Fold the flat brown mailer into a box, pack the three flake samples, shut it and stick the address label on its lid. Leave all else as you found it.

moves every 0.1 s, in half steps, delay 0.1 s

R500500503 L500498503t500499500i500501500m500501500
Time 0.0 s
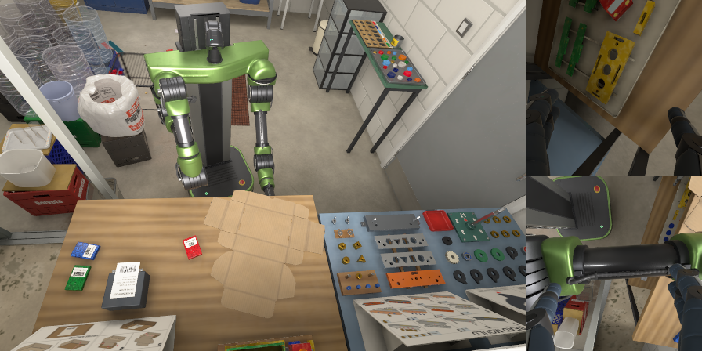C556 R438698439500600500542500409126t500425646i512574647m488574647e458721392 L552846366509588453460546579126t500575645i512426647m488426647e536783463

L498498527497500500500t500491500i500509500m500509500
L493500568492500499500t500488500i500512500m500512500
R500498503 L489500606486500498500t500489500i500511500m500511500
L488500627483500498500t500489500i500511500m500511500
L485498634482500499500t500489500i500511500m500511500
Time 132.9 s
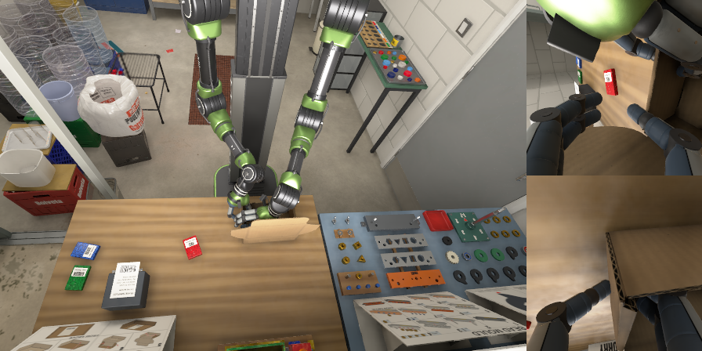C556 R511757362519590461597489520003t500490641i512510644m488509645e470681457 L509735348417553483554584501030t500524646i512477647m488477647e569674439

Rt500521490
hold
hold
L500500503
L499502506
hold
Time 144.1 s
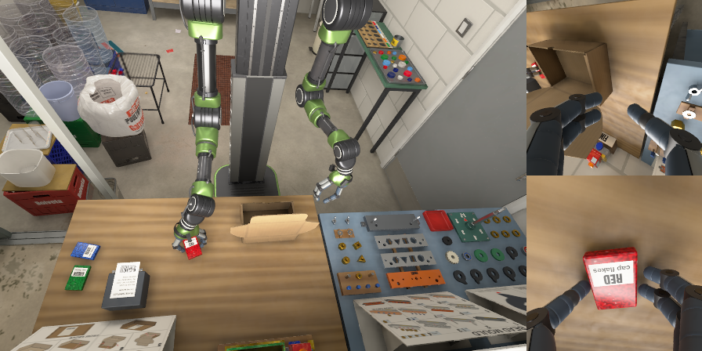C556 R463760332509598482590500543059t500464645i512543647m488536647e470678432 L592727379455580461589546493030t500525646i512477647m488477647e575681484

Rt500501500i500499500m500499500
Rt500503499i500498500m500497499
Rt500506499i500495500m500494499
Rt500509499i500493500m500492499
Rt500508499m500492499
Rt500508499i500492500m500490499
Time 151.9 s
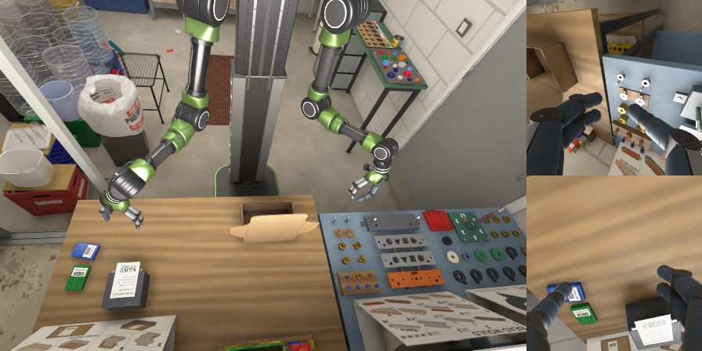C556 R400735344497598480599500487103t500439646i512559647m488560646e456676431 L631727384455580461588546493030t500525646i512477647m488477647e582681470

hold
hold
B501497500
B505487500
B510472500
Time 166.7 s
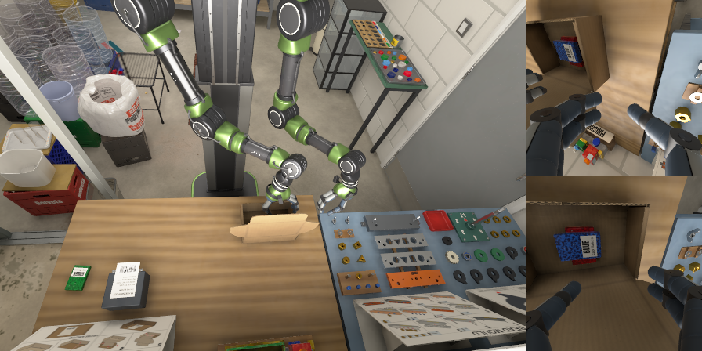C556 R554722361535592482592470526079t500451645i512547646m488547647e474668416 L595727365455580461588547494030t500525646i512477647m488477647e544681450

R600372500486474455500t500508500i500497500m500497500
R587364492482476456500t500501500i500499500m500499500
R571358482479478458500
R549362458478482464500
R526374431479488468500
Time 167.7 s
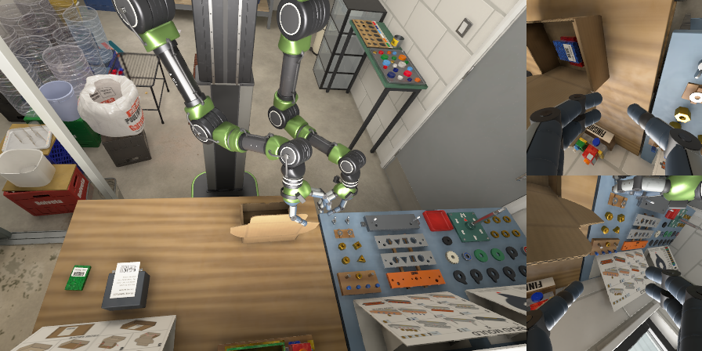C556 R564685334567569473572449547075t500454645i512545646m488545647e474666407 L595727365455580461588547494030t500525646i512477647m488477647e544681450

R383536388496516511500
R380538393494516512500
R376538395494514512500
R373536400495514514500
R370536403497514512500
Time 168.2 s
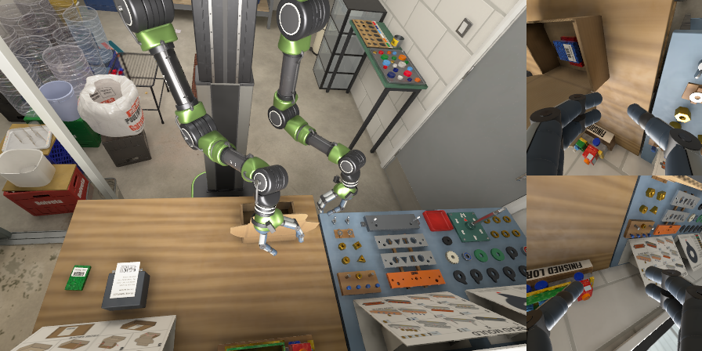C556 R539693311558573464580457541075t500454645i512545646m488545647e465667401 L595727365455580461588547494030t500525646i512477647m488477647e544681450

R366534411497514512500
R362534416496514511500
R357534422497514512500
R353534428497514512500
R351534434498514514500
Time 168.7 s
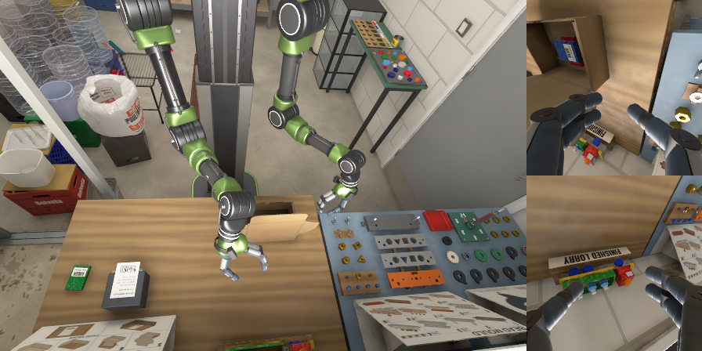C556 R511700293548577458587464534075t500454645i512545646m488545647e457668396 L595727365455580461588547494030t500525646i512477647m488477647e544681450

R348536441498514514500
R346536448498514514500
R344536455500514513500
R342536463500512513500
R342534469500512513500
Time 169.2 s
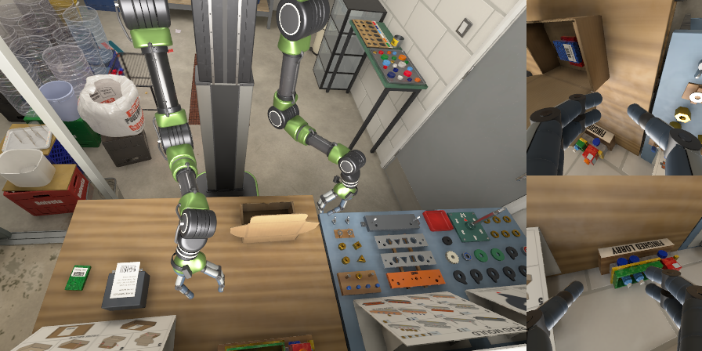C556 R479708282536581454593473525075t500454645i512545646m488545647e447669394 L595727365455580461588547494030t500525646i512477647m488477647e544681450

R339536476502512513500
R338536481502512513500
R337536490502514513500
R338536497502514513500
R338536504505512514500
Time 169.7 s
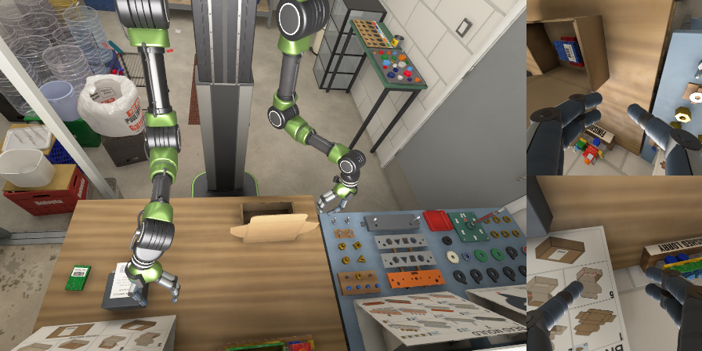C556 R446716278525584453597481517075t500454645i512545646m488545647e438669393 L595727365455580461588547494030t500525646i512477647m488477647e544681450

R338536511505512514500
R339536518505512514500
R340536527505512514500
R342536533507512512500
R343536540507512512500
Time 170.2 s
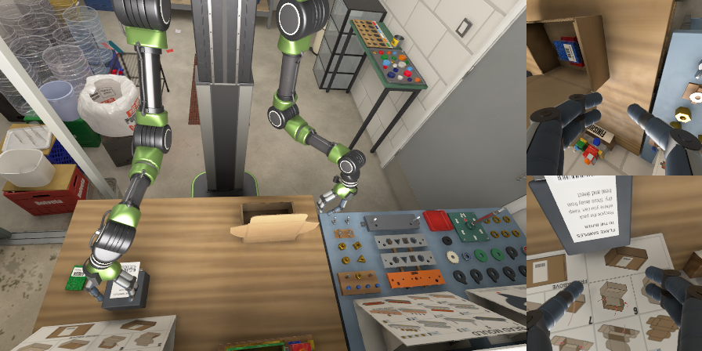C556 R413724281513588455599489508075t500454645i512545646m488545647e429670394 L595727365455580461588547494030t500525646i512477647m488477647e544681450

R345536546508512511500
R347536552508512511500
R350536560508512511500
R355538566508512511500
R374554565507510510500
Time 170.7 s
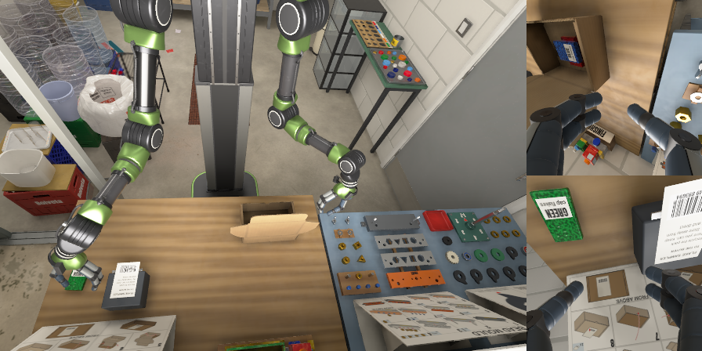C556 R381732291503591459600496500075t500454645i512545646m488545647e420671397 L595727365455580461588546494030t500525646i512477647m488477647e544681450

R398574557508508507500
R434566539
R466542521
R487516510
hold
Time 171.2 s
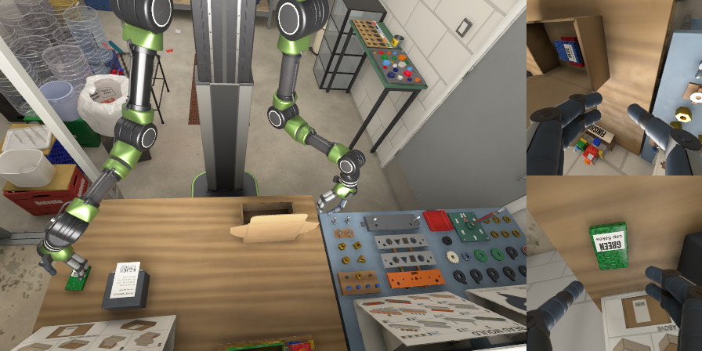C556 R367743299499593462600499496075t500454645i512545646m488545647e416670398 L594727365455580461588546494030t500525646i512477647m488477647e545681450

hold
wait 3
R501498502
R504498502
hold
hold
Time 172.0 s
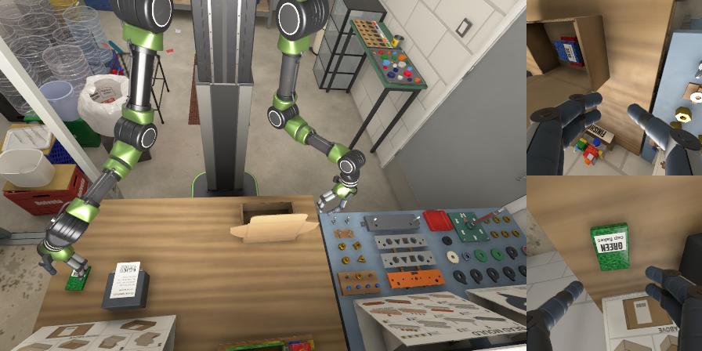C556 R367743299499593462600499496075t500454645i512545646m488545647e416671398 L594727365455580461588546494030t500525646i512477647m488477647e545681450

hold
R497528500501496502500
R495558496500494503500
R495580496500494503500
R498582497
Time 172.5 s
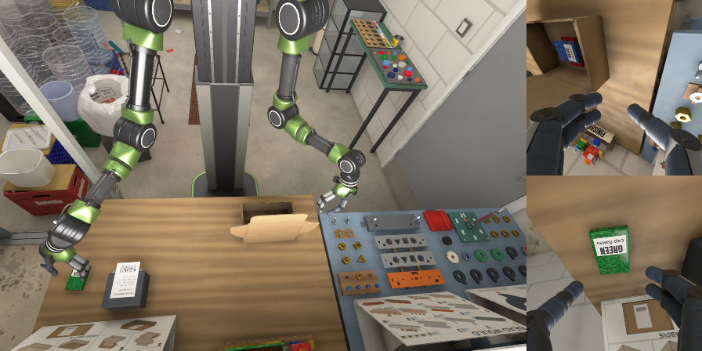C556 R367749298499593463600500498075t500454645i512545646m488545647e415669394 L595727365455580461588546494030t500525646i512477647m488477647e545681450

R500566500500498500500
R502544503500498500500
R501522504
hold
hold
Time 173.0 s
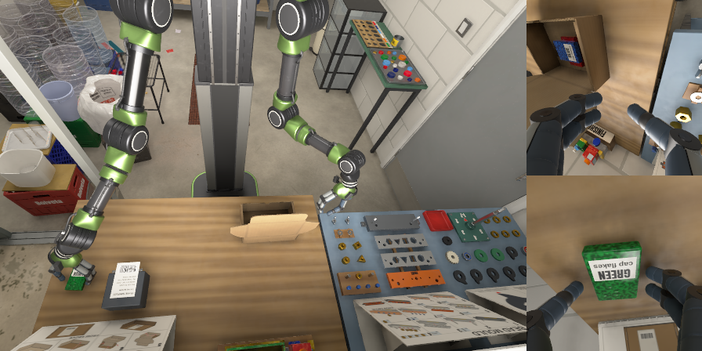C556 R367759298500593462600500500075t500454645i512546646m488545647e412665389 L595727365455580461588546494030t500525646i512477647m488477647e544681450

hold
hold
Rt500506500i500494501m500495500
hold
hold
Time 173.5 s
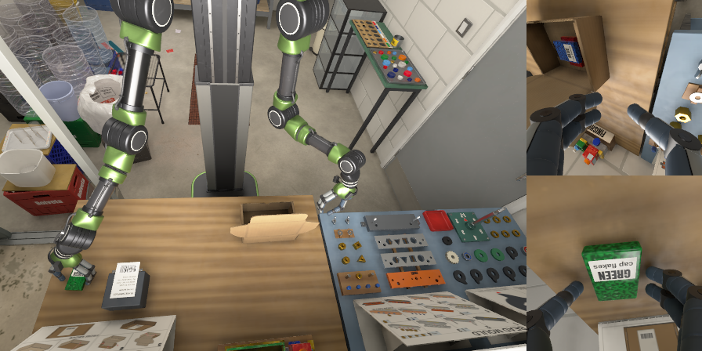C556 R367759298500593462600500500072t500456645i512545646m488544647e412664388 L595727365455580461588546494030t500525646i512477647m488477647e545681450

Rt500505500m500495500
Rt500505500m500495500
Rt500505500i500499500m500495500
Rt500505500m500495500
Rt500505500m500495500
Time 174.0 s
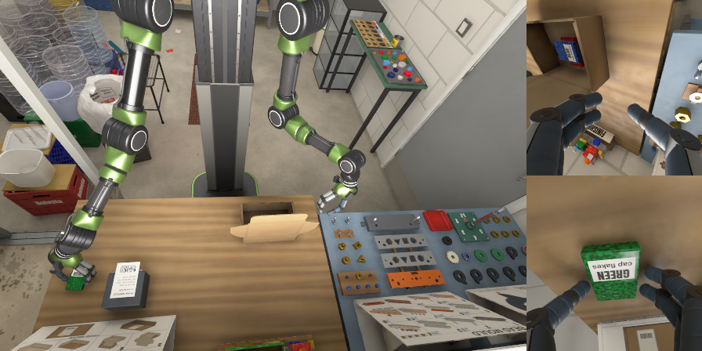C556 R367759298500593462600500500060t500463645i512545646m488537647e412664388 L595727365455580461588547494030t500525646i512477647m488477647e545681450

Rt500505500i500499501m500495500
Rt500501500i500497501m500499500
Rt500504499i500494501m500496499
Rt500507499i500491501m500493499
Rt500508498i500491500
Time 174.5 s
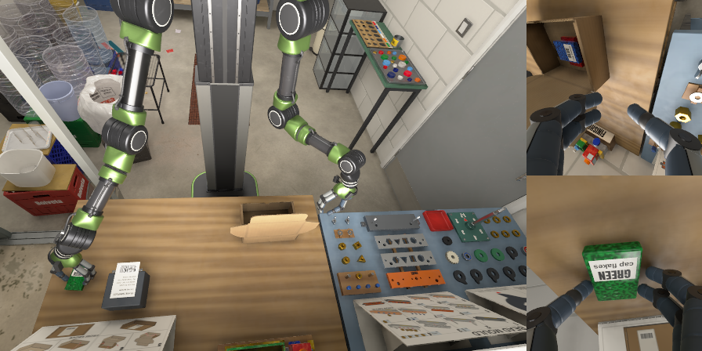C556 R367759298500593462600500500056t500467645i512545646m488535647e412664388 L595727365455580461588546494030t500525646i512477647m488477647e545681450

Rt500508499i500491500m500491499
Ri500490500
Rm500489498
Rt500507499
hold
R499498506
R498460504
R500416503i500496500m500489498
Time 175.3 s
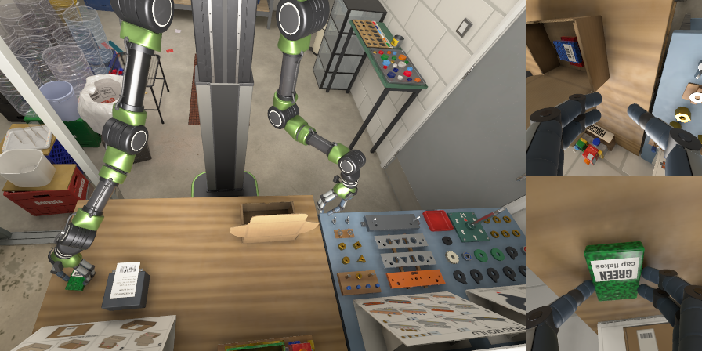C556 R367759298500593463600500500051t500468645i512538646m488535647e412665390 L595727365455580461588547494030t500525646i512477647m488477647e545681450

R501374502t500509499i500496500m500491499
R504354505
R504384505
R504432505t500508498i500494499
hold
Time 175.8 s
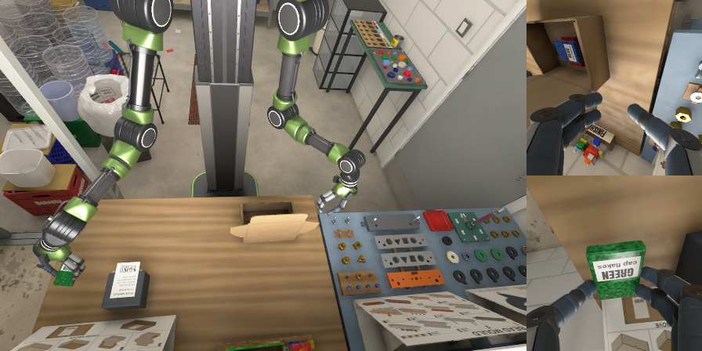C556 R367736298499593462600501500048t500470645i512539647m488532647e416671399 L595727365455580461588546494030t500525646i512477647m488477647e544681450

R500492500
hold
hold
B499502500
B497511501
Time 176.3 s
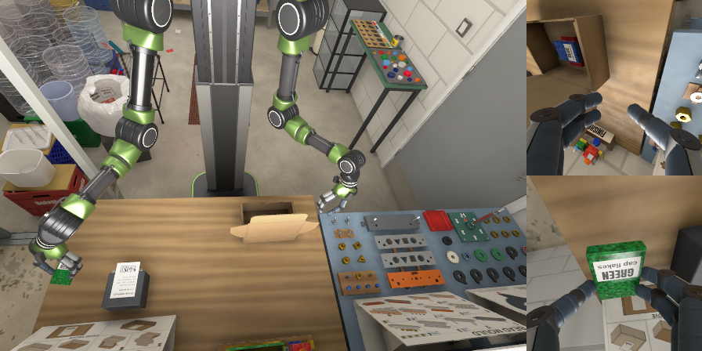C556 R367735298499593463600501500048t500470645i512539646m488532647e416671399 L594727365455580461588546494030t500525646i512477647m488477647e545681450

B492525501
B488538502
B485548502
B483554503
B482555503
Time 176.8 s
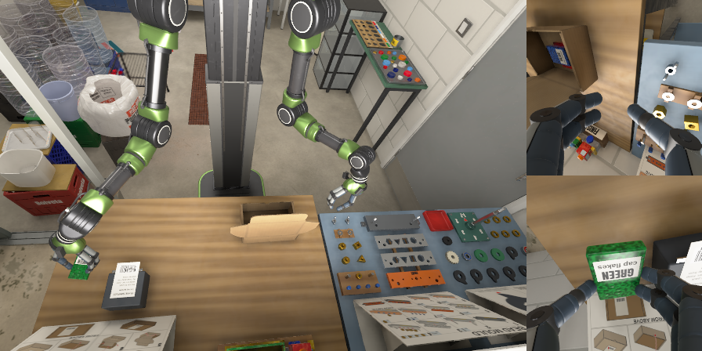C556 R385735306500593463600501500048t500470645i512539646m488532647e437671409 L612727374455580461588546494030t500525646i512477647m488477647e565681461

B484551503
B487542502
B490531501
B494517501
hold
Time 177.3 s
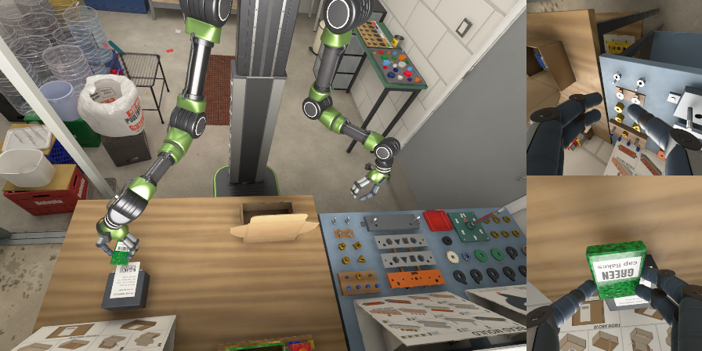C556 R409734316499593463600501501048t500470645i512539646m488532647e457671417 L636728386455580460588547495030t500525646i512477647m488477647e584681471

hold
hold
hold
R506494505
hold
